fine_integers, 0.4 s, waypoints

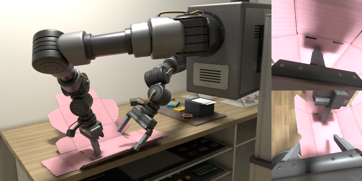R 376 208 61, 35 50 -79, 93 -12 34, 110. L 452 305 17, -3 -25 -97, 99 -15 1, 0. Base. Camera -383 914 492, 69 -69 -23, -71 -70 -3
37555,20764,6149,-20462,-20001,-9575,11000,45236,30506,1715,22415,19258,-2832,0,0,0,0

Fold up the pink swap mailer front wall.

43885,20144,6910,-20423,-18491,-7093,11000,45062,30512,1085,22440,19271,-2943,29,1,0,-1
